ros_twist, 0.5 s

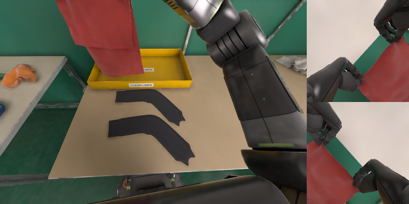R 623 37 389, 57 -5 -82, 81 19 55, 0, tips 16 38 125, 22 51 126, 5 52 126, -13 47 121, -27 49 109. L 639 214 388, 57 -5 -82, -77 33 -55, 0, tips 16 -37 124, 21 -51 126, 5 -50 125, -13 -47 122, -28 -49 109. Base. Head -8 48. Camera 143 -9 465, 55 -9 -83, -14 -99 2

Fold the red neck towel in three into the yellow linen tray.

right_twist: {linear: {x: 0.000, y: 0.000, z: 0.000}, angular: {x: 0.00, y: 0.00, z: 0.00}}
right_gripper: {position: 0.000}
right_thumb: {thumb_x: 0.000, thumb_y: 0.000, thumb_z: 0.000}
right_index: {index_x: 0.000, index_y: 0.000, index_z: 0.000}
right_middle: {middle_x: 0.000, middle_y: 0.000, middle_z: 0.000}
right_ring: {ring_x: 0.000, ring_y: 0.000, ring_z: 0.000}
right_little: {little_x: 0.000, little_y: 0.000, little_z: 0.000}
left_twist: {linear: {x: 0.000, y: 0.000, z: 0.000}, angular: {x: 0.00, y: 0.00, z: 0.00}}
left_gripper: {position: 0.000}
left_thumb: {thumb_x: 0.000, thumb_y: 0.000, thumb_z: 0.000}
left_index: {index_x: 0.000, index_y: 0.000, index_z: 0.000}
left_middle: {middle_x: 0.000, middle_y: 0.000, middle_z: 0.000}
left_ring: {ring_x: 0.000, ring_y: 0.000, ring_z: 0.000}
left_little: {little_x: 0.000, little_y: 0.000, little_z: 0.000}
cmd_vel: {linear: {x: 0.000, y: 0.000}, angular: {z: 0.000}}
head: {pan: 0.00, tilt: 0.00}
